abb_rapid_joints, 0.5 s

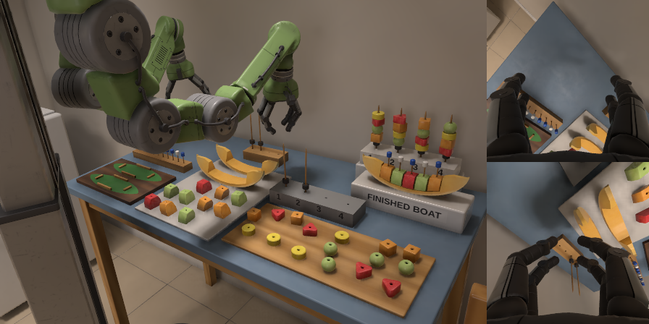R joints -28 15 48 55 133 146 -20, 522 90 166, 1 22 -98, -99 11 2, 29, tips 18 -23 147, 18 23 147, -18 23 146, -18 -23 147. L joints 45 -27 77 76 118 151 -125, 363 479 174, 15 14 -98, 94 -31 10, 126, tips 18 74 147, 18 -74 147, -18 -74 147, -18 74 147. Torso joints 717. Base. Camera 37 -910 583, 31 85 -43, 92 -38 -8
T_ROB_R: MoveAbsJ [-27.9,15.4,48.0,55.3,132.8,146.4,-19.5], vmax, fine, tool0;
T_ROB_R: g_MoveTo 29.4;
T_ROB_R: Set_thumb [18.4,-22.6,146.9];
T_ROB_R: Set_index [18.4,22.7,146.6];
T_ROB_R: Set_middle [-18.4,22.6,146.4];
T_ROB_R: Set_ring [-18.4,-23.0,147.0];
T_ROB_L: MoveAbsJ [45.2,-26.7,76.6,75.9,117.8,150.9,-125.4], vmax, fine, tool0;
T_ROB_L: g_MoveTo 126.1;
T_ROB_L: Set_thumb [18.4,74.0,146.6];
T_ROB_L: Set_index [18.4,-74.1,146.5];
T_ROB_L: Set_middle [-18.4,-74.1,146.5];
T_ROB_L: Set_ring [-18.4,74.1,146.5];
Set_torso [717.0];
Set_base [0.0,0.0,0.0];

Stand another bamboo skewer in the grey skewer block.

T_ROB_R: MoveAbsJ [-35.4,26.1,28.5,54.6,146.4,124.7,0.0], vmax, fine, tool0;
T_ROB_R: g_MoveTo 29.5;
T_ROB_R: Set_thumb [18.4,-22.5,146.9];
T_ROB_R: Set_index [18.4,22.9,146.6];
T_ROB_R: Set_middle [-18.4,22.6,146.3];
T_ROB_R: Set_ring [-18.4,-22.9,147.0];
T_ROB_L: MoveAbsJ [45.1,-26.8,76.7,75.9,117.7,151.0,-125.4], vmax, fine, tool0;
Set_base [0.1,0.0,0.0];
